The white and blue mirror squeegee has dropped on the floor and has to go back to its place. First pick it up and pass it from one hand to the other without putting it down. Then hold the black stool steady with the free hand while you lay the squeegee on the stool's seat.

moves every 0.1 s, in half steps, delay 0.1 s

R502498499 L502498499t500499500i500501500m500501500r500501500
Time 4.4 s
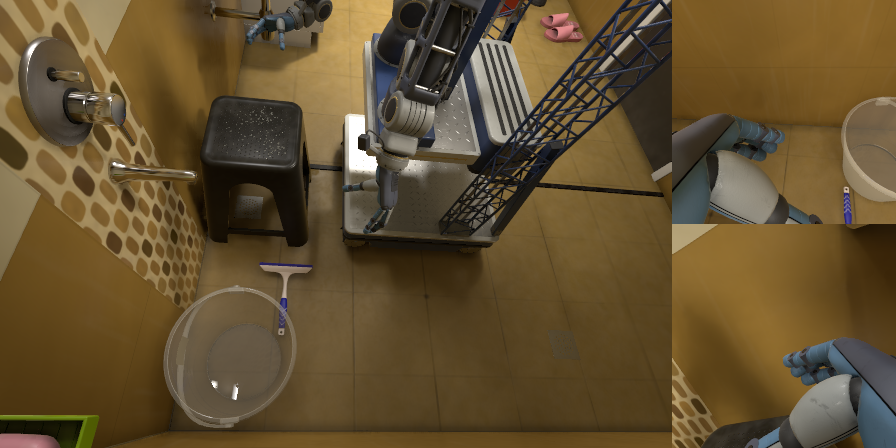C562 R468671484478526406403494522081t513490603i518589604m503590605r489590602e499584508 L531658340440580492449469580081t513510603i518411604m503411605r489410602e566548410

R502498492502496503500 L501506497497506499500t500489501i500512501m500512500r500512500
R504496479508492509500 L498518492494514497500i500514501
R506494467513486515500 L494530485490522494500t500486501i500513501m500512500r500512500
R508492457517482518500 L492536482485528494500t500494500i500499500m500503500r500506500
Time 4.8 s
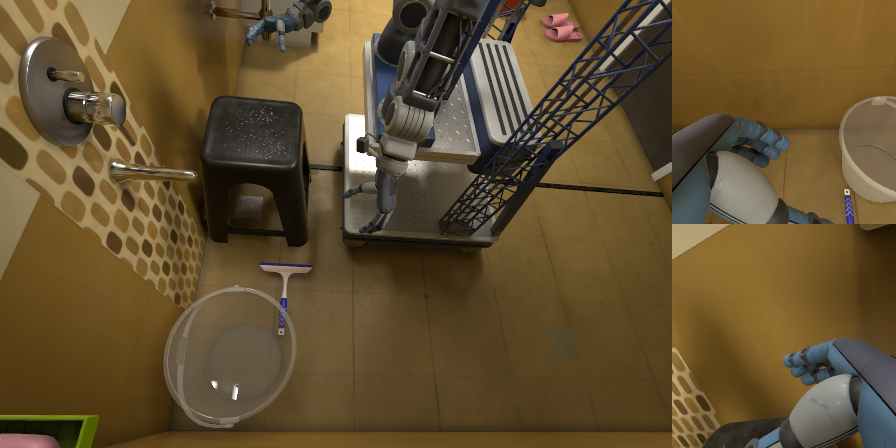C562 R469670481480529406402489517081t513490603i518589604m503590605r489590602e498584507 L531660338441580494454473585066t513501604i518423605m503421605r489421602e567549406

R507492450520480519500 L491540480484532495500t500494500i500502500m500502500r500506500
R508492449521478521500 L491542480484532493500t500496500i500503500m500505500r500505500
R508492449519478522500 L491542480483532491500i500503500
R508490449519478522500e509488458 L490542483483532491500i500503500m500505500
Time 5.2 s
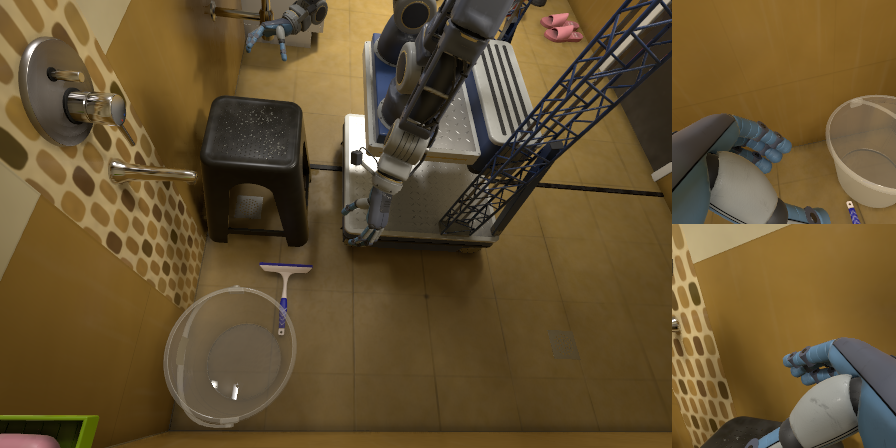C562 R471669470490540409404473499081t513490603i518589604m503590605r489590602e499582500 L528670334444583498475486596055t513494605i518426606m503426605r490428602e569554391

R510492448519478522500 L490542483483532491500t500496500i500501500m500501500
R510492448521480521500 L488542484483532491500t500489500i500505500m500502500
R510492448521480521500 L489544485483532491500t500498500i500500499
R510492448519478522500 L489544485483532491500t500493499i500505499m500503499
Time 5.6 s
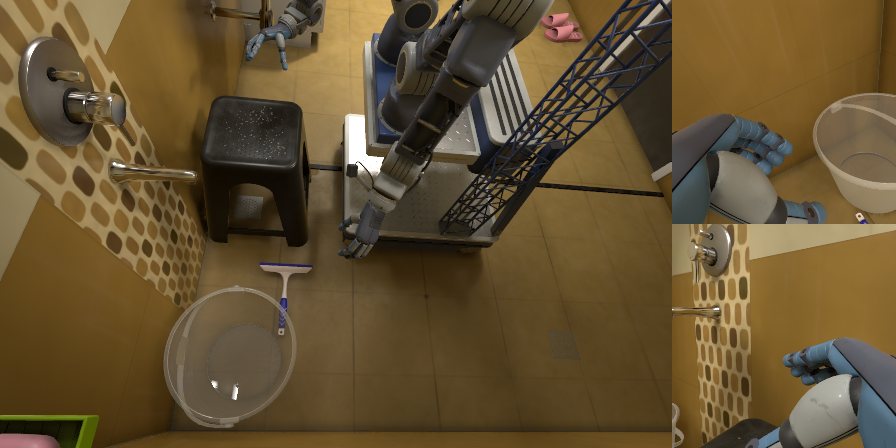C562 R472668459496552415411460479081t513490603i518589604m503590605r489590602e502578492 L526679331450587500499499600046t513487605i518430606m503429605r490429602e569562376

R508492449519478522500 L488544486483532491500t500506500i500499500m500499500
R508490449518480520500 L487544489483532491500t500505500m500499500
R508492457516482516500 L488546491483530491500
R507494464515486515500e520488470 L486546492483532491500
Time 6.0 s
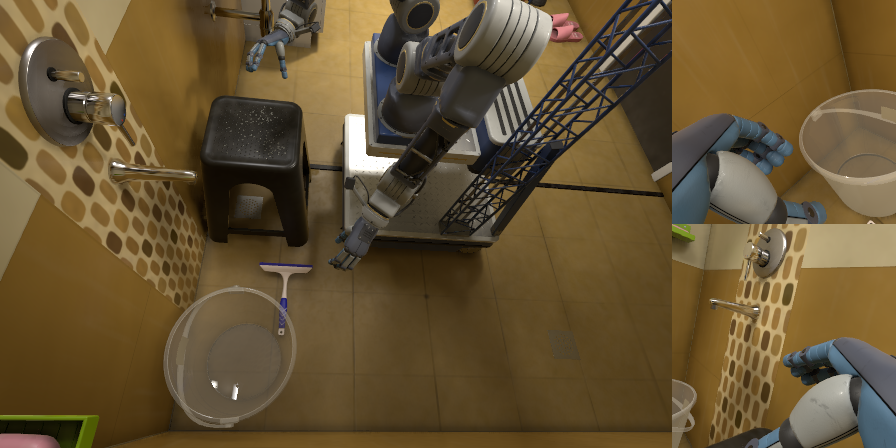C562 R474667449500562422421452462081t513490603i518589604m503590605r489590602e506574484 L523688328456590501521509597047t513489605i518430605m503430605r490429602e568572365

R505496476510490510500 L484548493482532489500
L484550495482530489500
L483552498482530489500
L483552498482530489500
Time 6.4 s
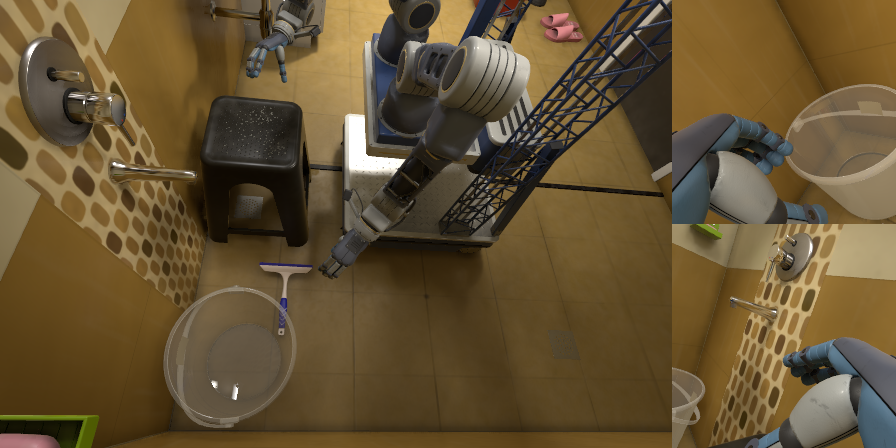C562 R475667444501568427428450452081t513490603i518589604m503590605r489590602e509572480 L520701326464593498547520586050t513492605i518429606m503429605r490429602e565583356

L480554502482530487500
L480558505482530487500
L478560506482530487500
L477560508483530486500e469558478
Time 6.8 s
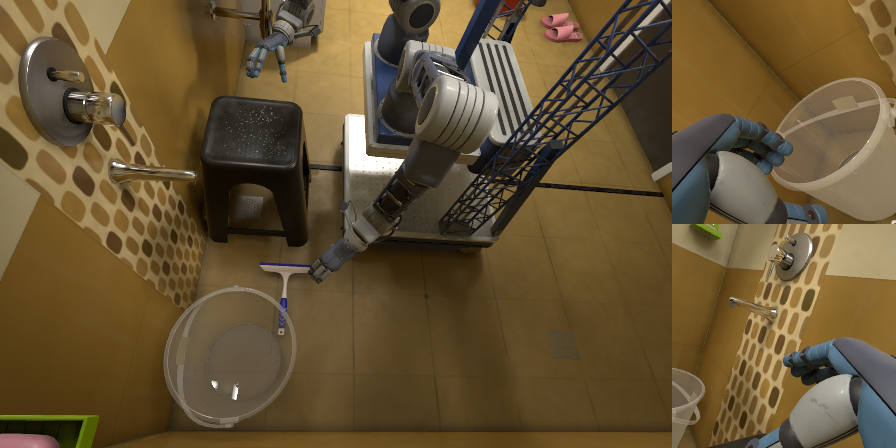C562 R475667444502568427428450452081t513490603i518589604m503590605r489590602e509572480 L516712326471595493565525572050t513492605i518429606m503429605r490429602e559594349

L476562511482528485500e462560482
L476566514481528486500e451562486
L473570517481528486500
L472572520481528486500
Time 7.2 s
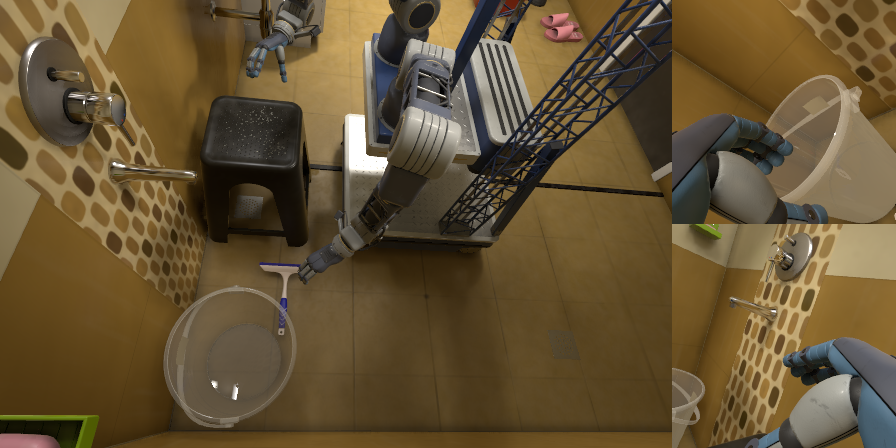C562 R475667444501568427428450452081t513490603i518589604m503590605r489590602e509572480 L510729329480597484583525549050t513492605i518429606m503429605r490429602e550607345

L470574524481528486500
L467578527480526484500
L466580530478526485500
L466584533478526485500
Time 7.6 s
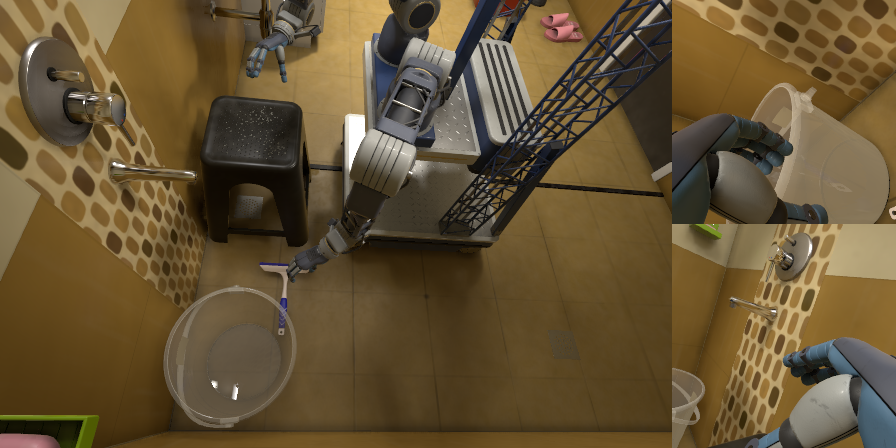C562 R475667444501568427428450452081t513490603i518589604m503590605r489590602e509572480 L503746334487595473594521527050t513492605i518429606m503429605r490429602e537623345

L462584535478524485500
L463586537478522485500
L467578535481520486500
L474564531484516488500
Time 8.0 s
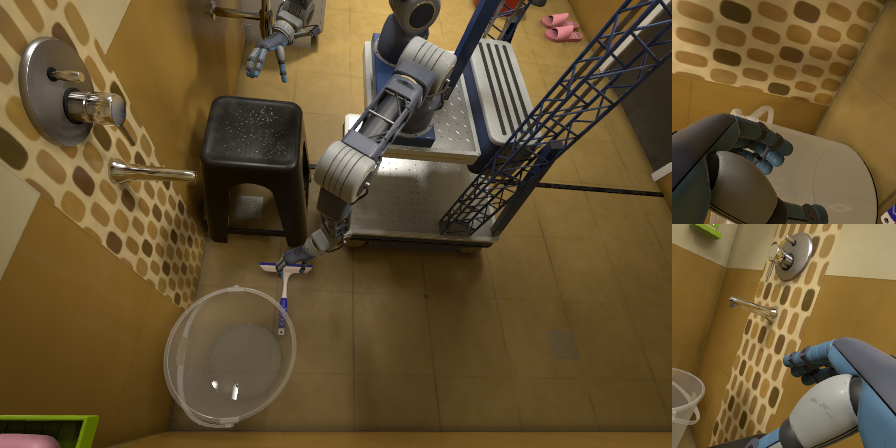C562 R475667444501568427428450452081t513490603i518589604m503590605r489590602e509572480 L496765341491591460599513507050t513492605i518429606m503429605r490429602e522642352

L482540521489510492500
L493516508
L498500501499502498500
hold
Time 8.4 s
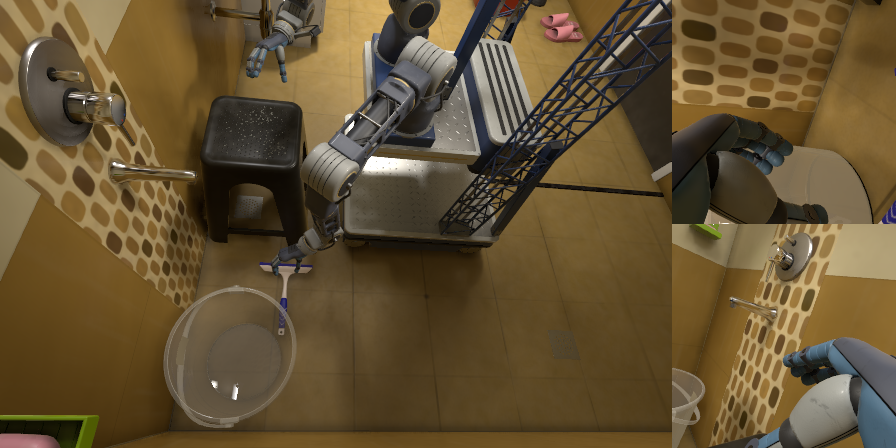C562 R475667444502568427428450452081t513490603i518589604m503590605r489590602e509572480 L492772344493589454600508500050t513492605i518429606m503429605r490429602e515651358

R502498499
hold
hold
R503496501 L502496499
hold
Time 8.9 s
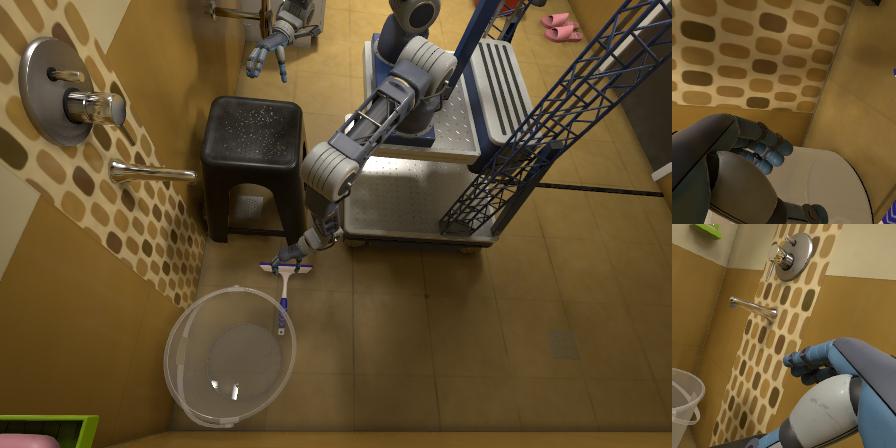C562 R475667444502568427428450452081t513490603i518589604m503590605r489590602e509572480 L492772344493589454600507499050t513492605i518429606m503429605r490429602e515651358

hold
hold
R502502499 L501502502
R502514499e499518498 L501514502e506516494
R500530500e502534499 L500530500e506532494
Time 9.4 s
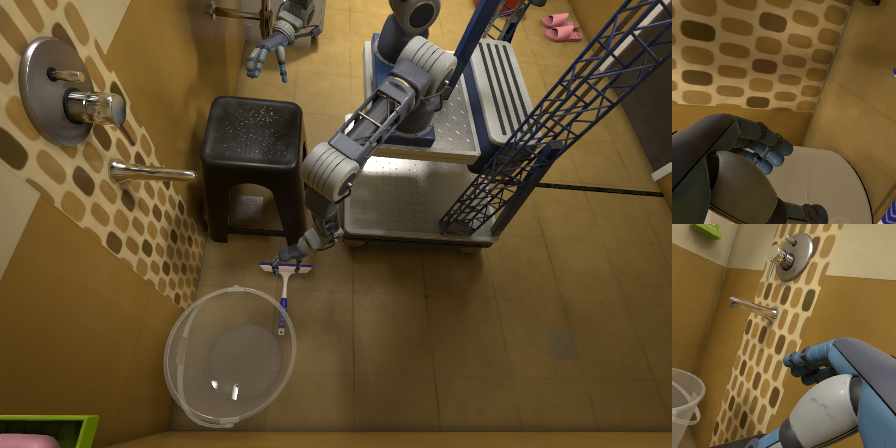C562 R475667444502568427428450452081t513490603i518589604m503590605r489590602e509572480 L492772344493589454600507499050t513492605i518429606m503429605r490429602e515651358

R501542502e500544500 L500542500e502544499
R501548502e493550499 L500548500e501552502
R503546501e493548499 L500546500e501548502
R502542499e496544500 L500542500e500544500
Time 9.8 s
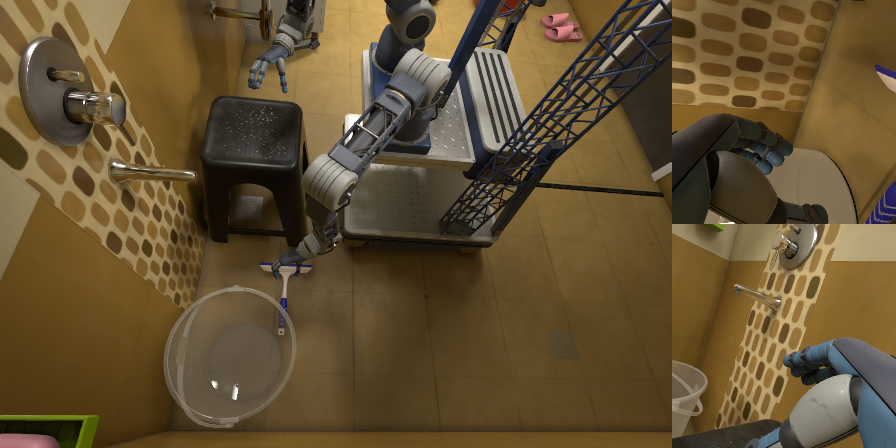C562 R475678444502568427428450452081t513490603i518589604m503590605r489590602e509581480 L493783344493589454600507499050t513492605i518429606m503429605r490429602e516660357

R500538500e498542501 L500538500e500540500
R501536502e500540500 L500536500e500538500
R501536502e500538500 L500534500e500538500
R502534499e500538500 L500534500e498538501
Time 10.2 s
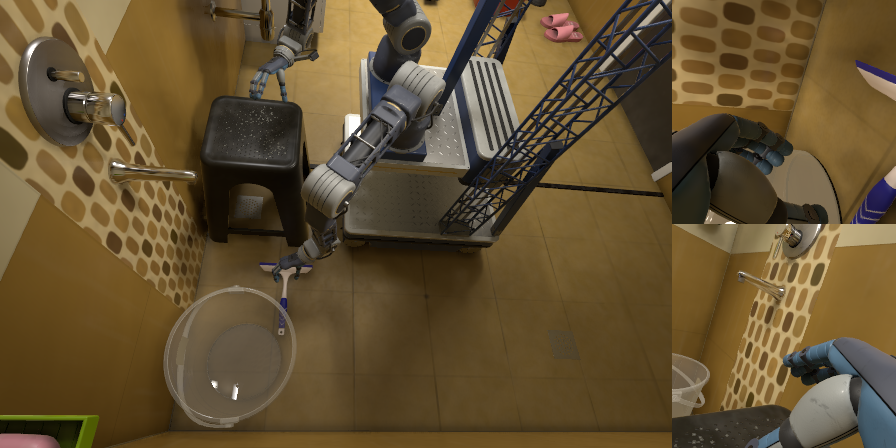C562 R475686444502568427428450452081t513490603i518589604m503590605r489590602e508590480 L492792344493589454600507499050t513492605i518429606m503429605r490429602e516669357

R500534500e502536499 L501534502e498536501
R501530502e504534500 L500530500e500534500
R503522501e511526503 L500522500e499524498
Re508512502
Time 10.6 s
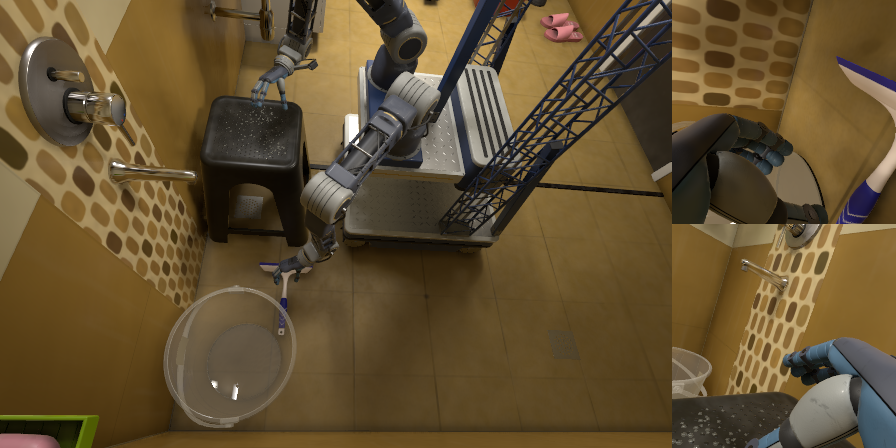C562 R475693444502568427428450452081t513490603i518589604m503590605r489590602e508598480 L493798344493589454600507499050t513492605i518429606m503429605r490429602e516677357

hold
hold
hold
hold
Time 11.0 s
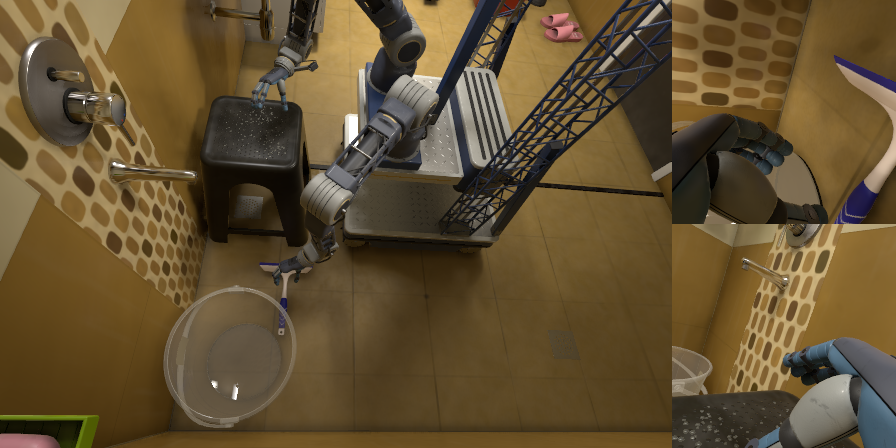C562 R475694444502568427428450452081t513490603i518589604m503590605r489590602e510599480 L493799344493589454600508499050t513492605i518429606m503429605r490429602e516678357

L497520490
L495542480
L492560470
L491572464
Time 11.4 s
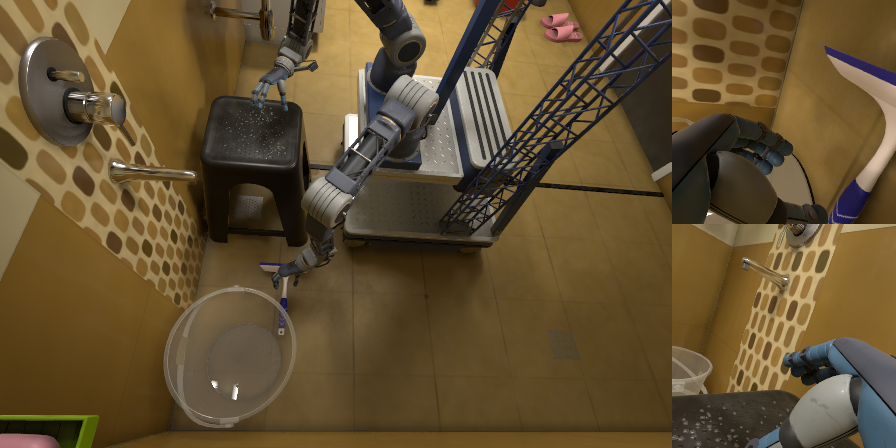C562 R475694444502568427428450452081t513490603i518589604m503590605r489590602e510600480 L492806341493589454600507499050t513492605i518429606m503429605r490429602e517683357

L492574465
L493566467
L494552473
L497540479499500503500
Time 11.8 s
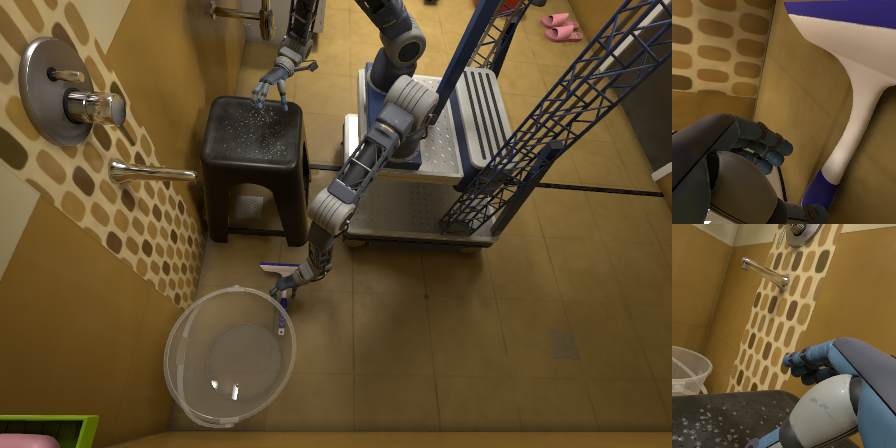C562 R475694444502568427428450452081t513490603i518589604m503590605r489590602e510599480 L490820334493589454600507499050t513492605i518429606m503429605r490429602e521698360

L497530483
L498522488
L499510494500500500500
hold
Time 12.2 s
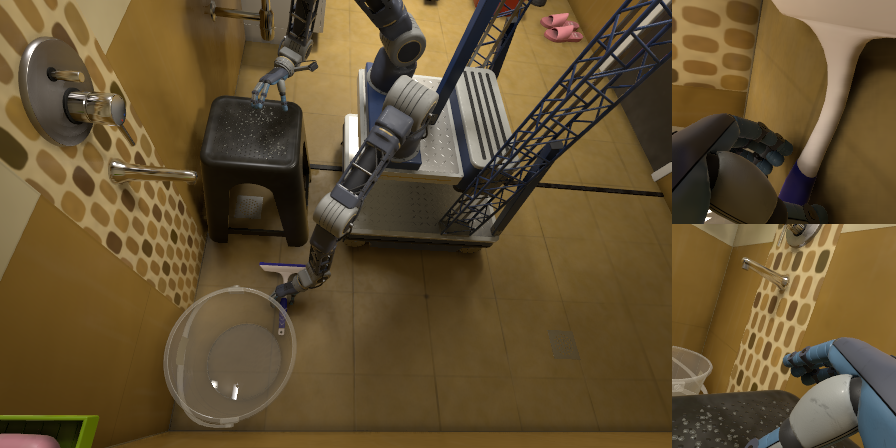C562 R475694444502568427428450452081t513490603i518589604m503590605r489590602e510600480 L489828330492588454600509499050t512492605i518429606m503429605r490429602e525707363

hold
Rt500505501i500495501m500494500r500494500 Lt500495500i500505500m500505500r500505500
R500498500t500512501i500488501m500488500r500488500
Rt500512501i500487501m500488500r500488500 Lm500505500r500505500
Rt500511500i500489500m500489500r500489500 Lt501495500i500505500m500505500r500505500
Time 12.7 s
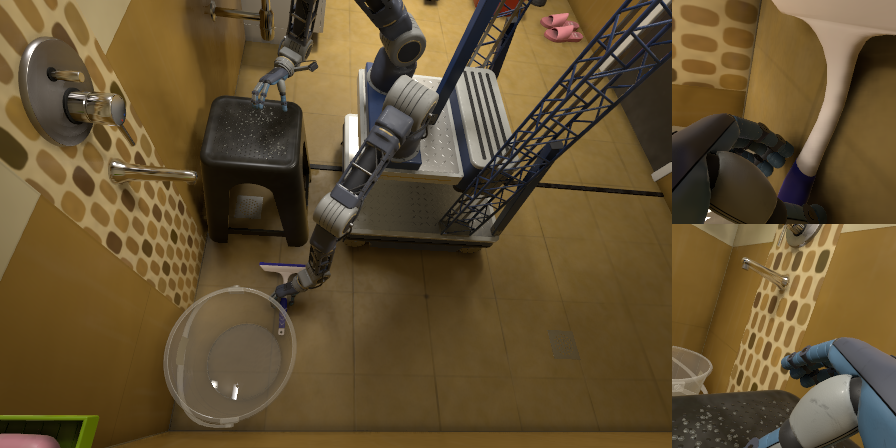C562 R475694444502568427428450452081t513492604i518586605m503587605r490587602e510600480 L489828330493589454600508499047t512491605i518431606m503431605r490431602e525707363

Rt500505500i500499500m500499500r500495500 Li500505500m500505500r500505500
Rt500503500i500497500m500496500r500496500 Lt501496500i500506500m500505500r500505500
Rt500505500i500498500m500498500 Lt501495500i500506500m500505500r500505500
Rt500512500i500493500m500495500 Li500506500m500505500r500505500
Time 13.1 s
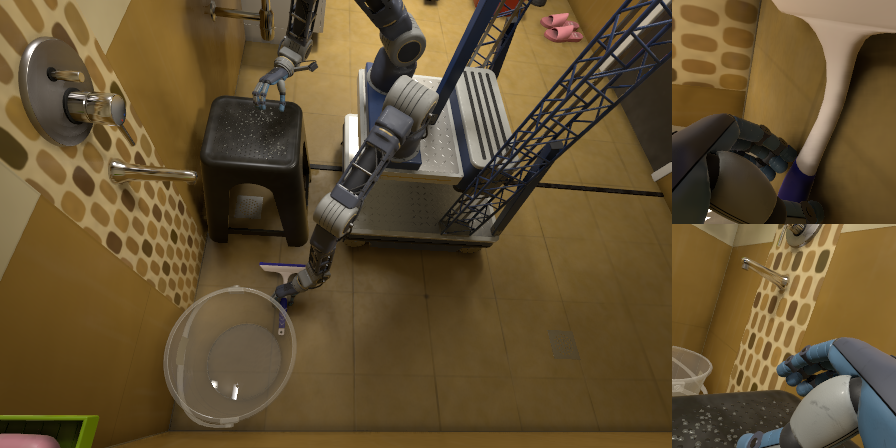C562 R475694444502568427428450452059t513504605i518575606m503576605r490574602e510600480 L489828330493589454600508499037t512488605i518438606m504438605r490438602e525708363

Rt500503500i500499500m500499500 Lt501495500i500506500m500505500r500505500
Rt500497500m500499500 Lt501495500i500506500m500505500r500505500
Rt500494500 Lt501494500i500506500m500505500r500505500
Lt501494500i500506500m500505500r500505500
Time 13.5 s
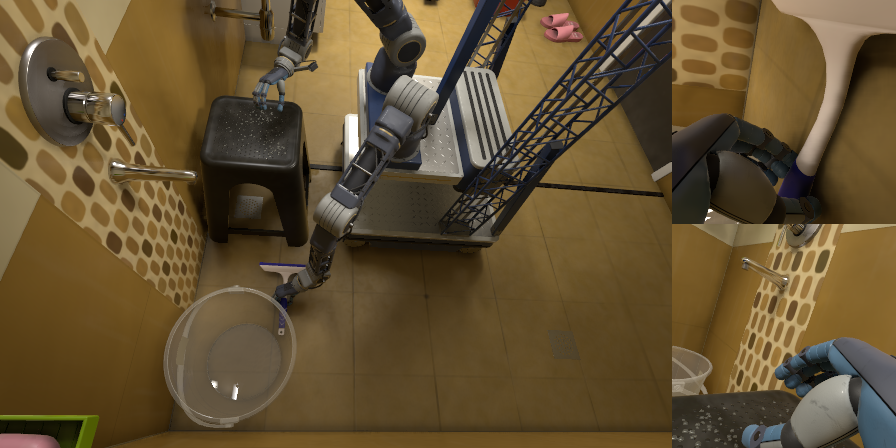C562 R475694444502568427428450452049t513510605i518571606m503573605r490573602e510600480 L489828330492589454600508499027t512484605i518445606m504444605r490444602e525708363

Lt501497500i500502500m500501500r500507500
Lt501491498i500505498m500501499
Lt502484496i500508497m500503498
Lt502486496i500507497
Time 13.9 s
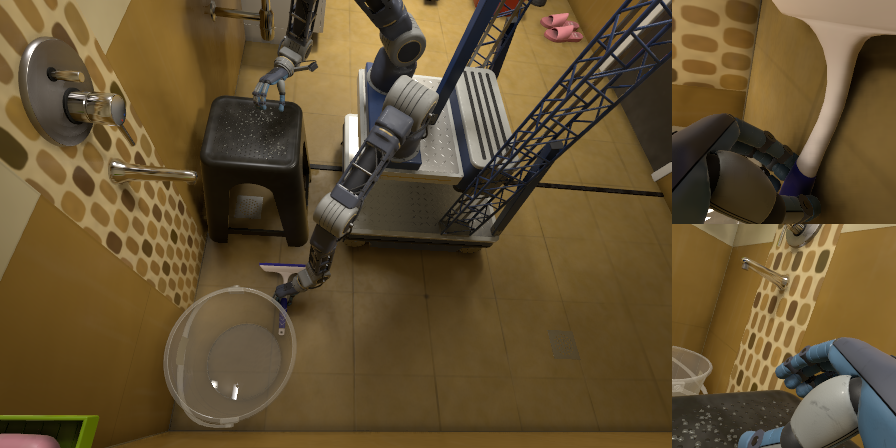C562 R475694444502568427428450452053t513506605i518572606m503573605r490573602e510600480 L489828330492589454600508499024t512483605i518448606m503446606r490451602e525708363

R502498499 Lt502487497r500503499
R505496488504494507500 L499492503t501488497
R506492474510488513500 L500486504
R510488460516484516500 L500482504502502499500i499508498
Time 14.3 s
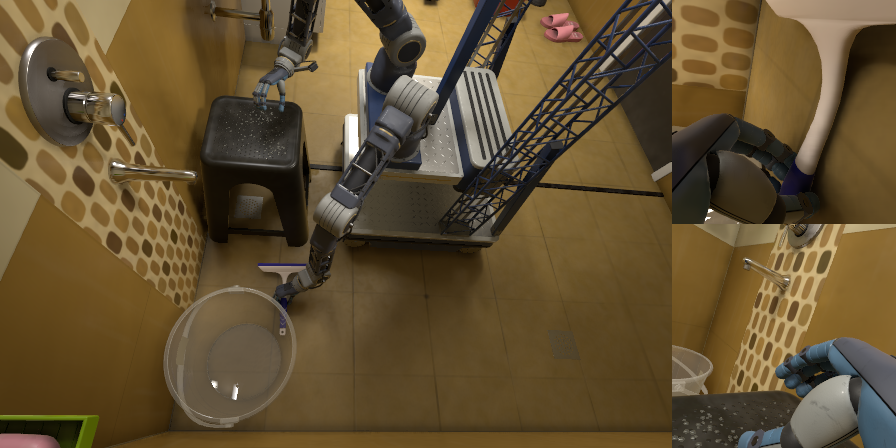C562 R476694443501569428430449450054t513506605i518572606m503573605r490573602e510599479 L489827331492589454600508499022t513481604i518448605m503446605r489452602e525707363

R512486452518482520500 L503478505
R513486449519480522500 L505462509503502501500
R512486448521478521500 L510442513506506499500t500486497i499509497m500504499
R512486448521478521500 L515420519511510499500t500484496i499510496m500504498r501503499e494412464
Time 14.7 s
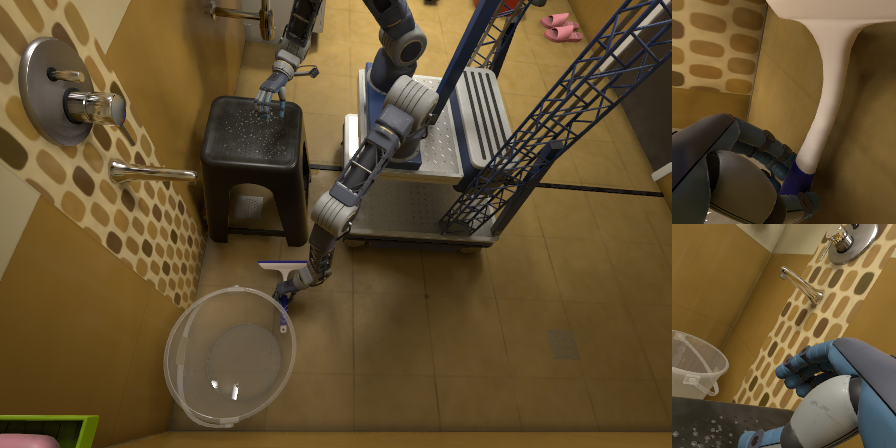C562 R477692433500578437444448435054t513506605i518572606m503573605r490573602e517595475 L490822332492589455600508498022t513481604i518448606m503446605r489452602e523701360

R513488449519478522500 L522404522512512498500t500483496i500511496m500505498e499396462
R513488449519480522500 L527396524514516497500
R513488449522480522500 L528394526517520497500t499482496i500510497
R513486449522478522500 L529394527517522497500
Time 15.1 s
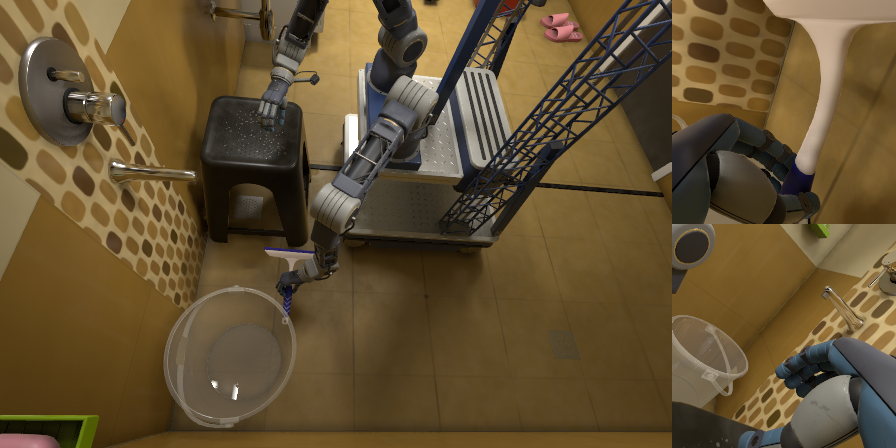C562 R480690422497586450464452420054t513506605i518572606m503573605r490573602e525591470 L494803337490593464599506489022t513482604i518448605m503447605r490452602e522680353

R512488448519478522500e533490477 L530394529517524497500
R512488448519480522500e530492476 L528394530518528499500
R515490448519480522500 L528396530516530500500
R515490448519478522500 L524396535513530502500
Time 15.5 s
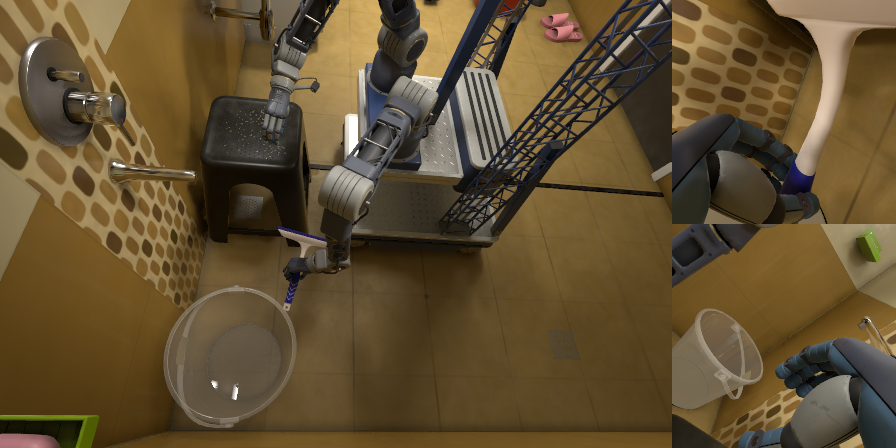C562 R482688411489592463486461409054t513506605i518572606m503573605r490573602e532588466 L500780344486597478596508472022t512481605i518448606m503447605r490451603e526656350

R513490449521478521500 L520398539511532503500
R513492449521480521500 L515398542509534504500
R514494447519478522500 L511398544506536506500
R512496448519478522500 L505400550503536510500
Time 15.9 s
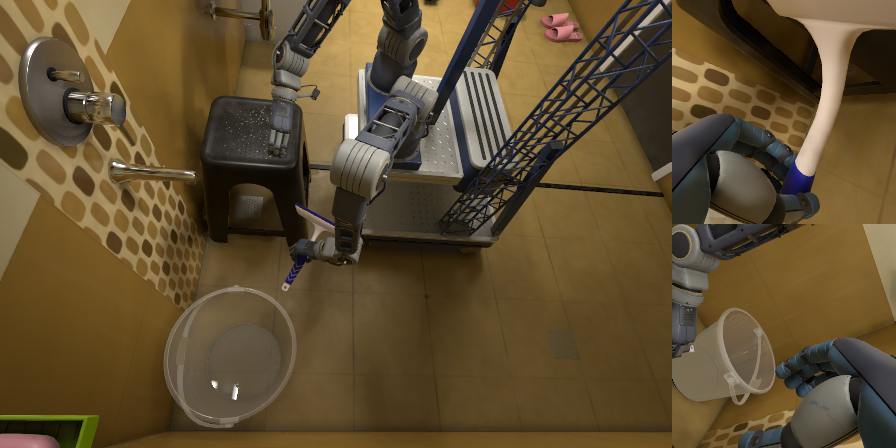C562 R484687400479594475506475403054t513506605i518572606m503573605r490573602e537588462 L504758353480597490587512451022t512481605i518448606m503447605r490451603e529635353

R510496448519478522500 L498404554501534511500
R509498451519480522500 L491406558498534513500
R508502452518482520500 L486408561497534515500
R504510461516484516500 L481412561495534516500
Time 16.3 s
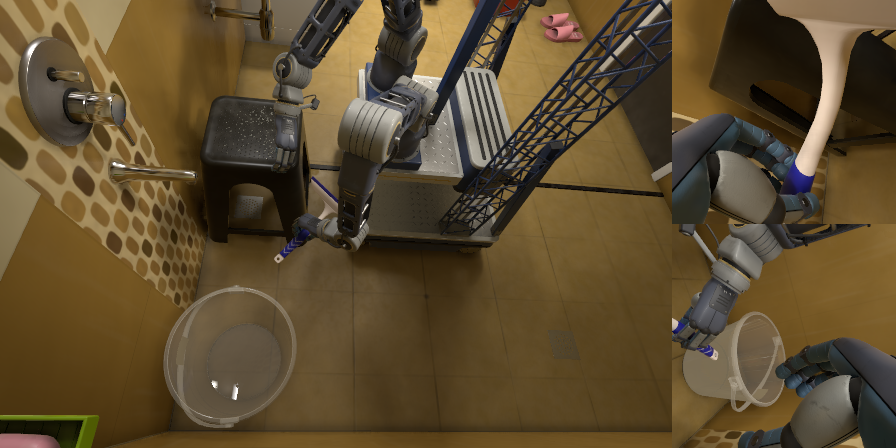C562 R486686390469594483523490403054t513506605i518572606m503573605r490573602e540589457 L504740363472596496572518433022t512481605i518448606m503447605r490451603e531617362

R500516470512486514500 L476414564494534517500
R498510485507492508500 L473416566492532518500
R500502496 L472422561490528519500
L476436552492524518500
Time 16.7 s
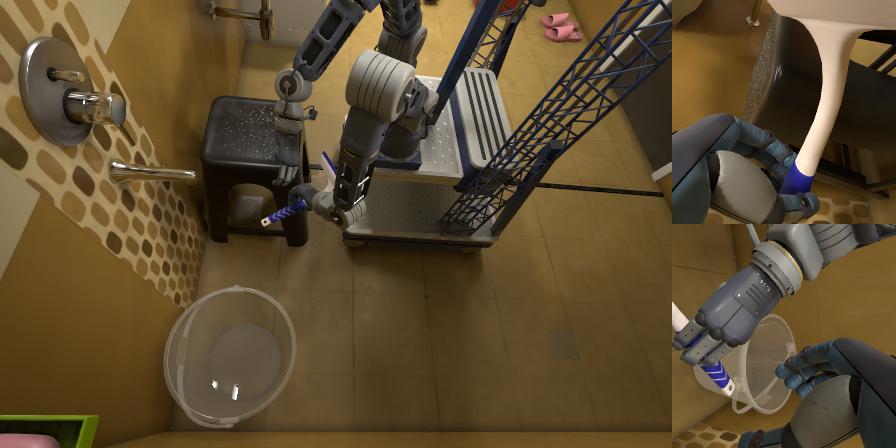C562 R486689382460591489534504406054t513506605i518572606m503573605r490573602e540592451 L499720377460592500550522416022t512482605i518448606m503447605r490451603e533602374

L480450541494518515500
L489472525498510508500
L496490509499504503500
hold
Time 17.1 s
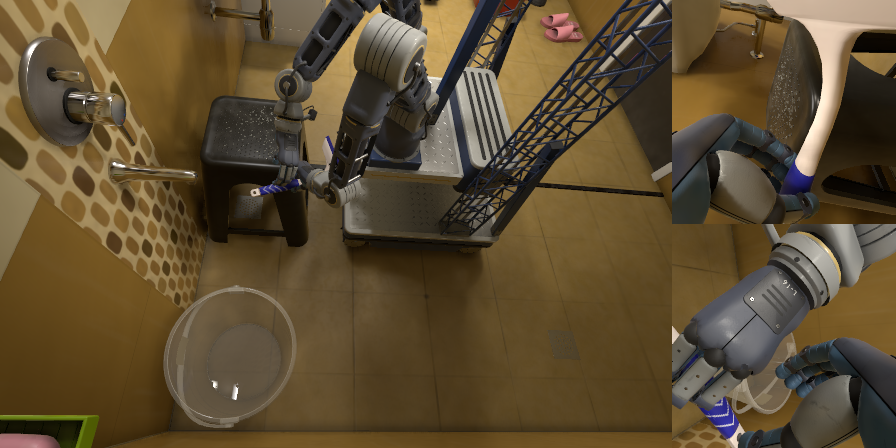C562 R486689382460591489534504406054t513506605i518572606m503573605r490573602e540592451 L494708387449586503533522408022t512481605i518448606m503447605r490451603e535595382

L502498499
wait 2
R501498502
R502498503
hold
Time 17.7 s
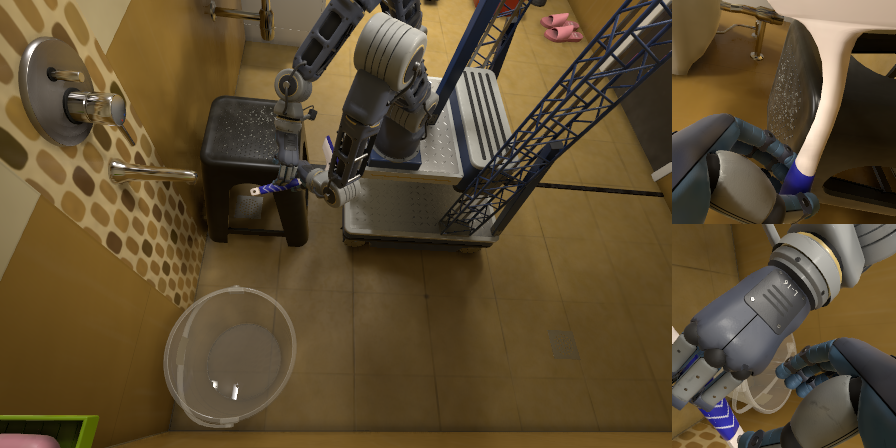C562 R486689382460591489534504406054t513506605i518572606m503573605r490573602e540592451 L494708387449586503533522408022t512481605i518448606m503447605r490451603e535595382

hold
hold
R492518498 Lt499482495m501504499r500504498
R484538495500498500500
R478552494
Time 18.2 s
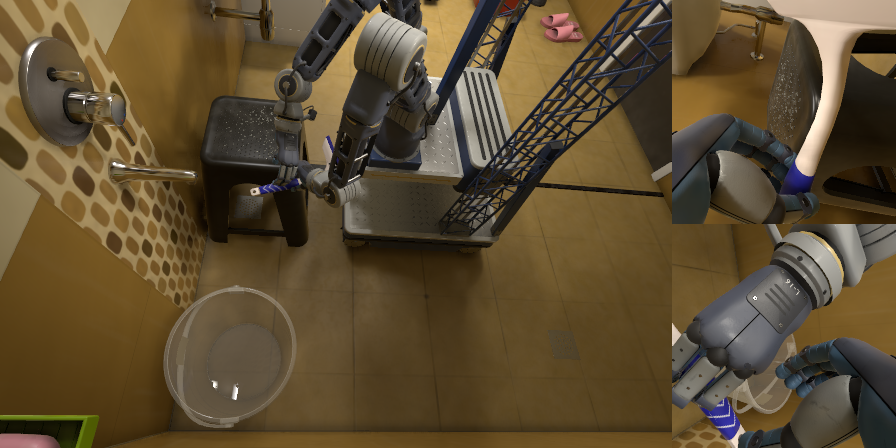C562 R486689382460591489535504406054t513506605i518572606m503573605r490573602e539593450 L494708387449586503533522408022t512481605i518448606m503447605r490451603e535595382

R476556490499498498500e466540468
R479552491
R484542495
R487530498500500500500
